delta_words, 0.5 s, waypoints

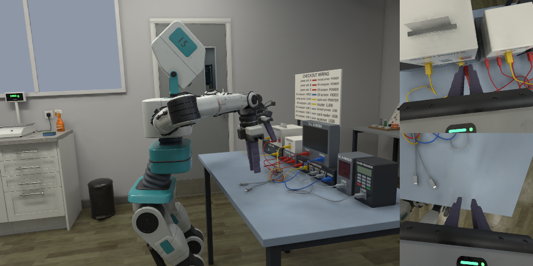R 195 300 1009, 11 99 2, 21 0 -98, 26. L 432 307 1640, 42 91 7, 17 0 -99, 12. Base. Camera 444, -1 15 99, 100 5 0

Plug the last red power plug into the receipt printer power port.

R right 0 L right 16 up 1 away 2 tipleft 1 close 12 B500500500
